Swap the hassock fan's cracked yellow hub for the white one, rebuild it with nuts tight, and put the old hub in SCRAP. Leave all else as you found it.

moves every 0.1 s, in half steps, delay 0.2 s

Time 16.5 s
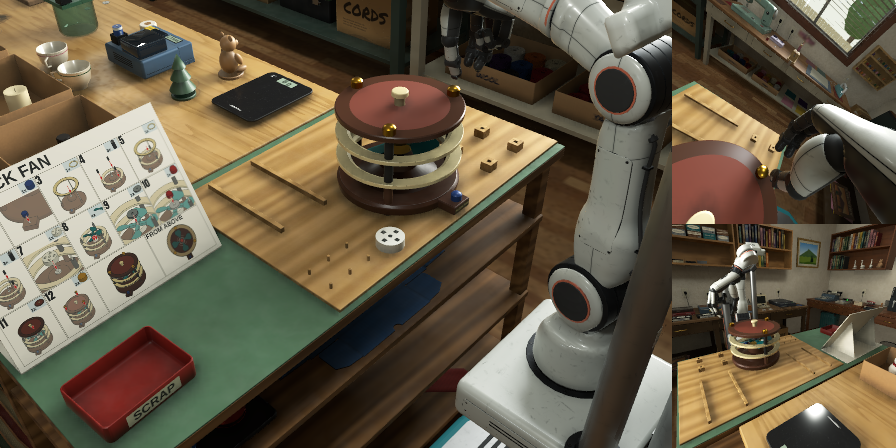C539 R558659570500600500573500569033t521539676i534594678m509593678r486557594l470555585e596610459

R492528498
R500518500
R502510501
hold
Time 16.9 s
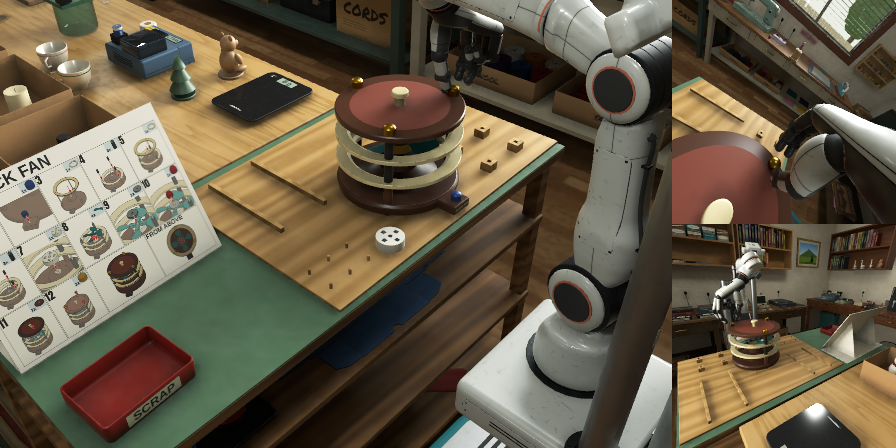C539 R555666569500600500573500569033t521539676i534594678m509593678r486557594l470555585e596610460

hold
hold
R501502498
R501504498
R501506498
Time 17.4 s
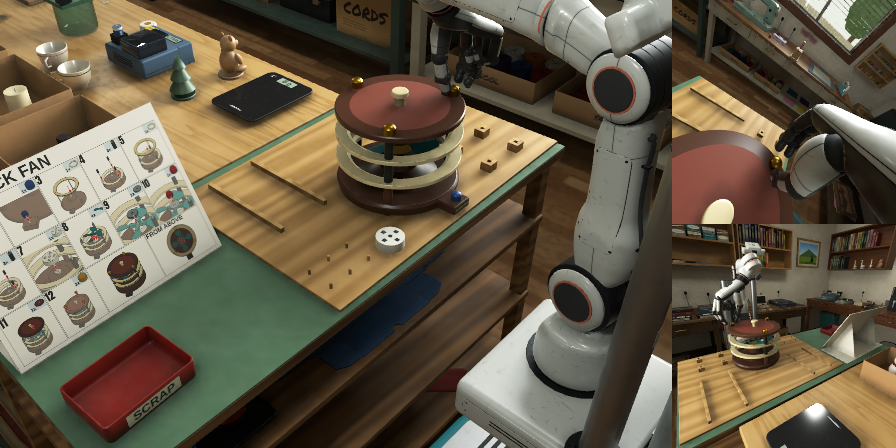C539 R555666569500600500573500569033t521539676i534594678m509593678r486557594l470555585e596610460

R500508500
R502508501
R502508501
R501508498
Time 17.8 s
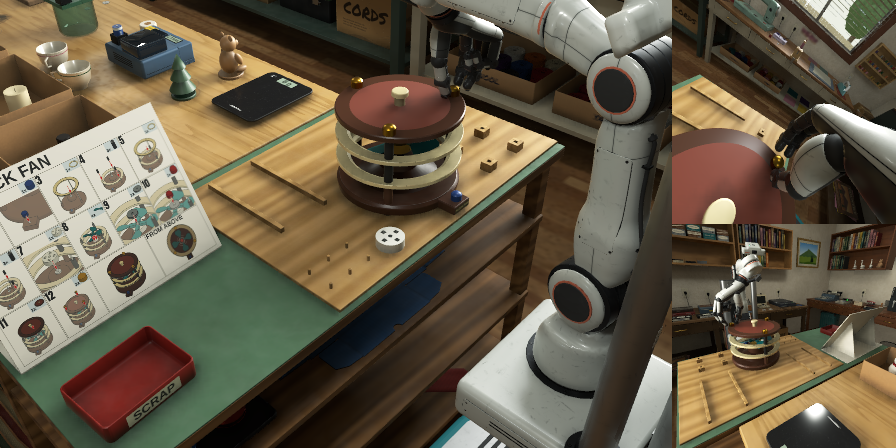C539 R555668569500600500573500569033t521539676i534594678m509593678r486557594l470555585e596610460

R501508498
R502498501t500500501
R502498501t500499501
hold
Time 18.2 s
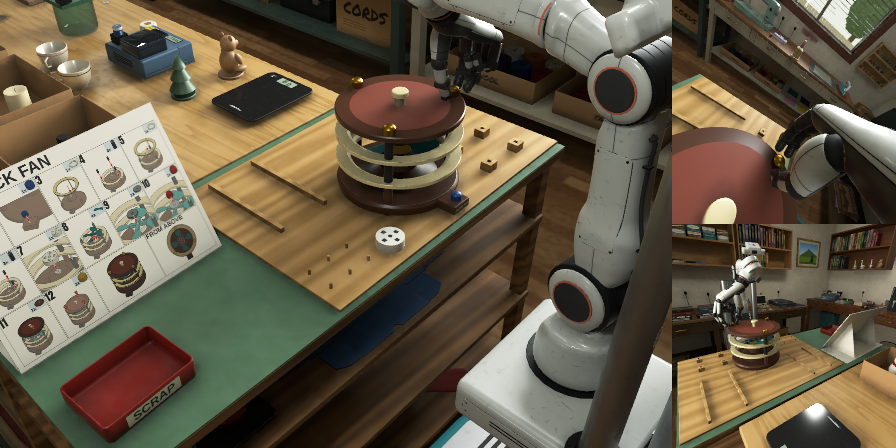C539 R555669569500600500573500569033t521540676i534594678m509593678r486557594l470555585e596610459

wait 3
R497500497
R495498496500502500500t500503500i500496500m500498500
Rt500509500i500491500m500492500
R500500500t500502500i500498500m499500500
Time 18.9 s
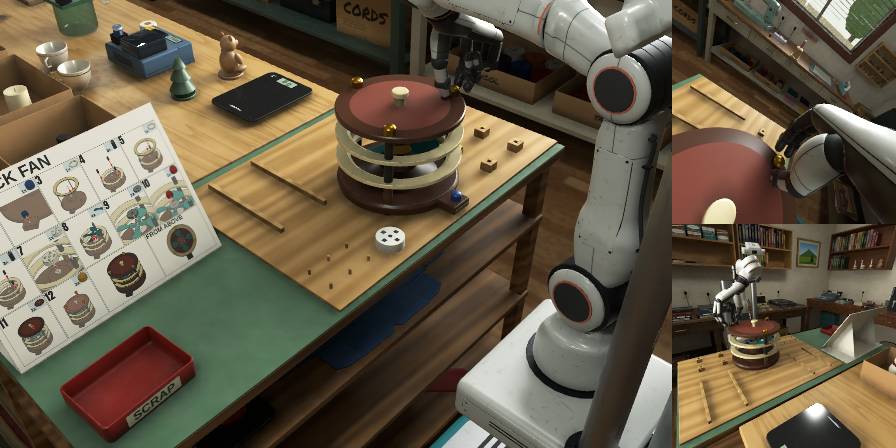C539 R554668569500600500573500569033t521540677i534594678m509593678r486557594l470555585e596610460

Rt501508498i499496499m500496499r500500498l501500498
Rt501517495i498492497m500492497r500500496l501500496
Rt503527491i498486496m500486495r500500496
Rt502525492i498487496m499488496r500500496l501501496
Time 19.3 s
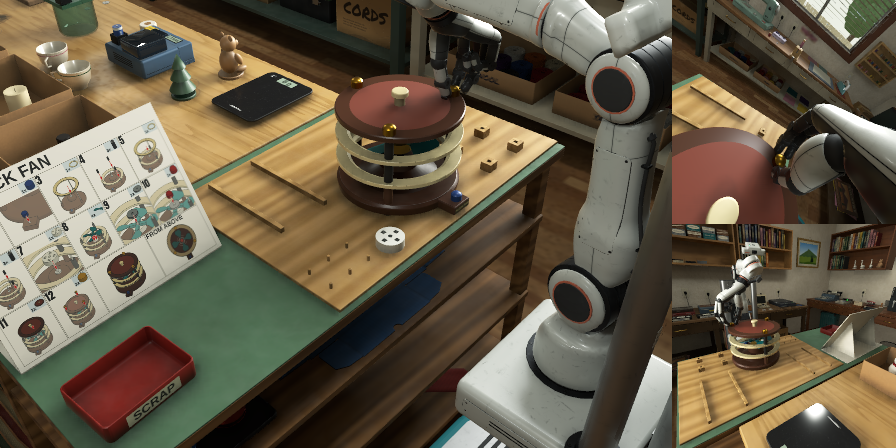C539 R554669569500600500573500568021t522546676i533588678m509589677r486557593l470555584e596610460

Rt502522493i499489497m499491497r500500496l501501496
Rt501516495i499492498m499494498r500500496
Rr500501496l500501497
Rr500501496l500501497
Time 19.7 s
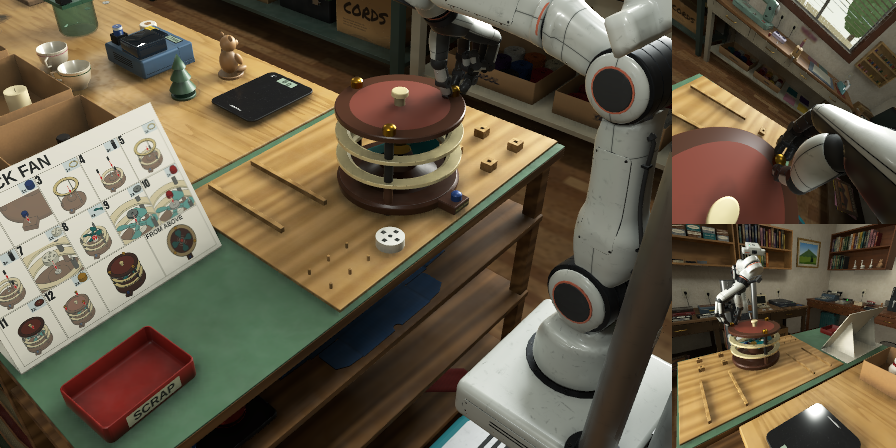C539 R554669569500600500573500568016t522549676i534586678m509586677r486557587l470557579e596610460

Rr500501496l500501497
hold
Rr499501497l500501497
hold
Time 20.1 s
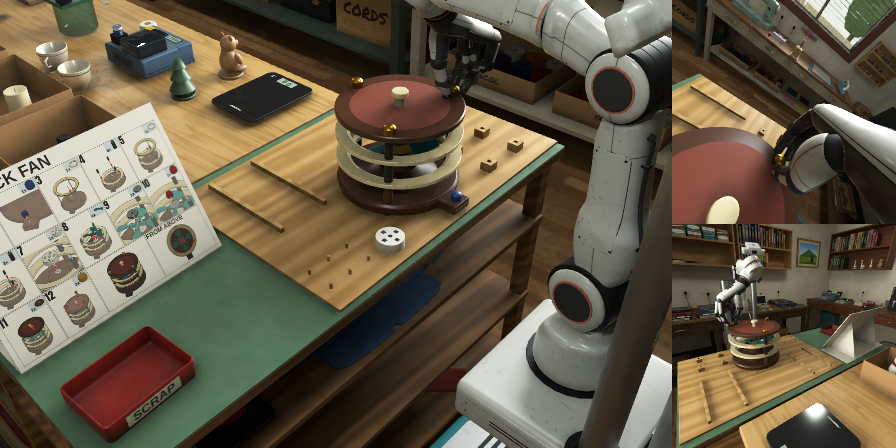C539 R554669569500600500573500568016t522549676i534586678m508586677r486558583l470558575e596610460

hold
R502500499500476500500t502521493i498489496m500492496r500502499l500501499
R502500499500450500500t502523492i498488496m500491496
R504498499500442500500t502524492m500490496r500502499
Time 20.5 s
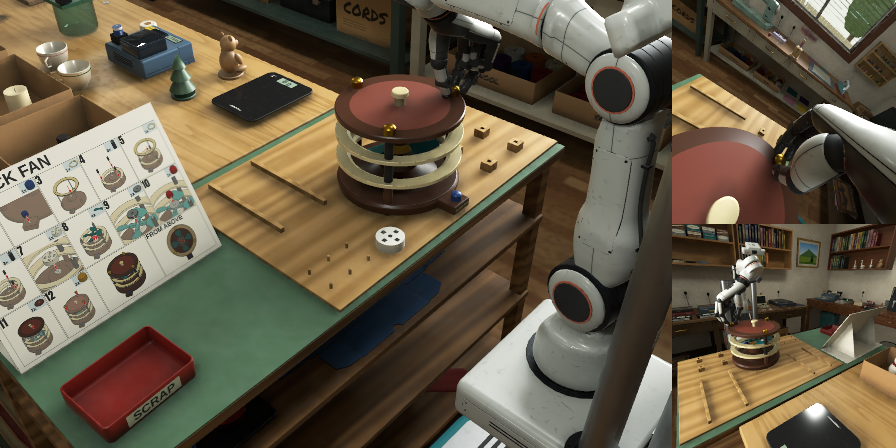C539 R554669569500600500572500570016t522549676i534586678m508586677r486558580l469559573e597610458

R502498499502444501500t502524491r499502499
R503498497502442501500
R503498497502444501500
R502498499501444502500
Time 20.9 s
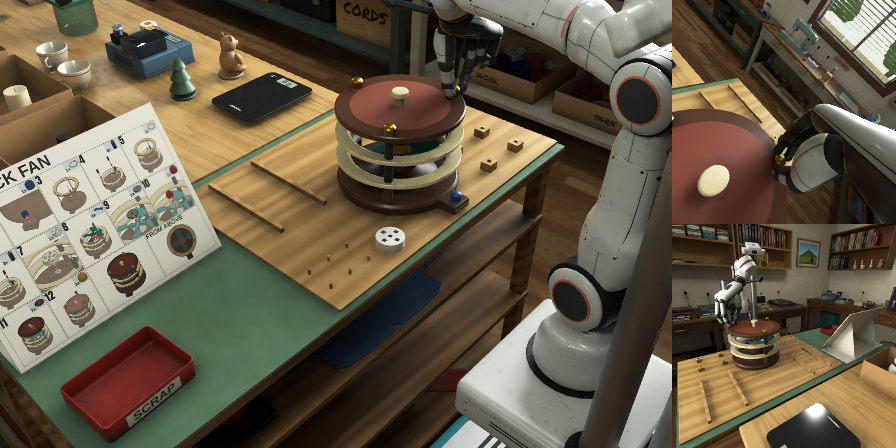C539 R554669569501600499536501593015t522549676i534586678m508586677r486561579l469560572e604610448

R502500499501444502500
R502500499501444502500
R502500499501442502500
R502500499501444502500
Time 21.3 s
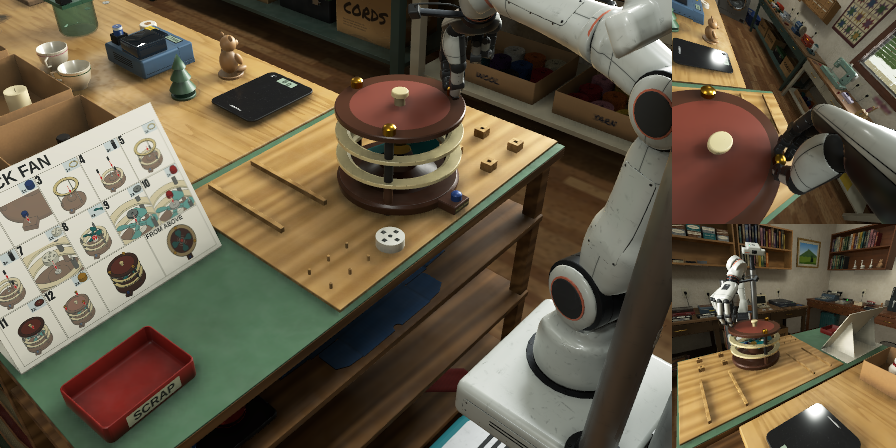C539 R555669568501600499494501600015t522550675i534586678m508586677r485561579l469560572e605611442

R502500499502448501500t502523492i497487496
R502500499502466501500
R502500499499488502500
hold
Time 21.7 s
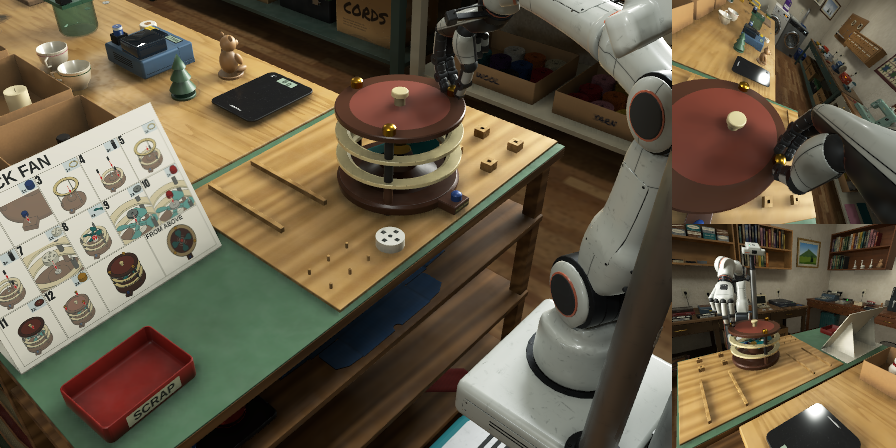C539 R555668569501600500455500589015t522550675i534586678m508586677r485561579l469560572e603611442

R500500500
Rt501518494i498489496m500492497
Rt500507498i499496499m500497499
R501498498t500499500i500501500m500501500
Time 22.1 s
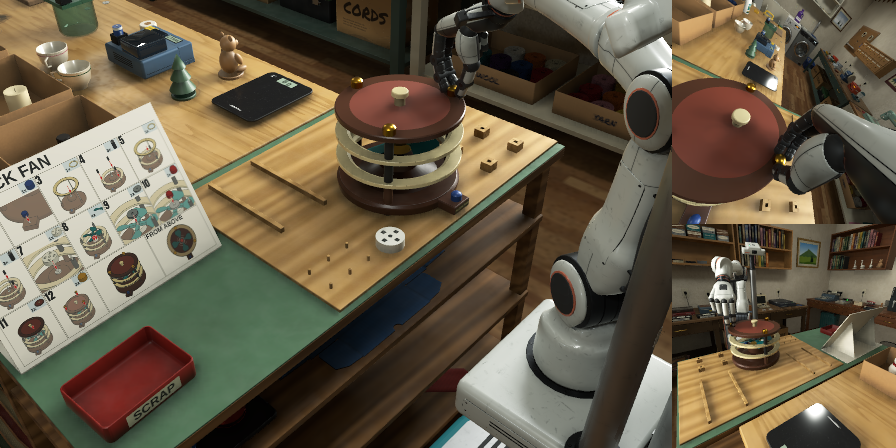C539 R555668569500600500453500588017t522549676i534587678m508586677r485561579l469560572e603611442

Rt500499500i500502500m500501500
Rt500499500i500502500m500502500
Rt500498500i500502500m500502500
Rt500494500i500505500m500505500r500499501l500499501
Rt500493500m500506500r500498506l501498505
Rm500504500r500498505l501498504
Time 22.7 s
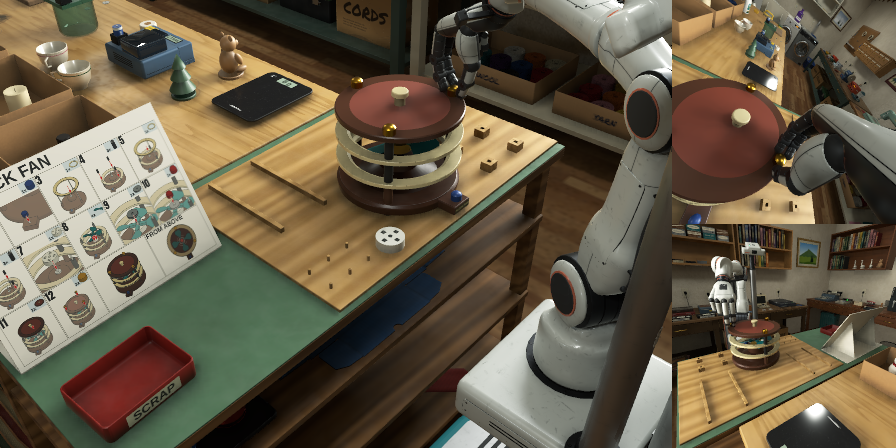C539 R555668568500600500453500588023t522546676i534591678m508590678r485561579l468560572e603611442

Rt500497501r500498509l501498508
Rr500500506l500499505
Rr500500505l500500504
R500500500500502500500m501499500r500500503l501500502
